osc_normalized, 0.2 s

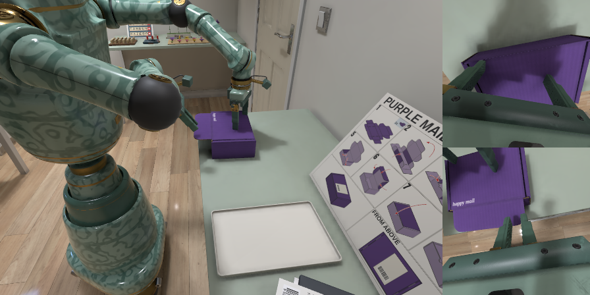R 403 -66 119, 55 5 -83, 3 -100 -3, 18. L 572 24 83, 2 -1 -100, -44 -90 0, 110. Base. Camera 432 -745 505, 7 81 -58, 100 -9 -1

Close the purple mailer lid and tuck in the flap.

[-0.009, 0.208, -0.037, -0.012, 0.212, -0.028, -0.05, 0.000, 0.000, 0.000, 0.000, 0.000, 0.000, -1.00, 0.000, 0.000, 0.000]
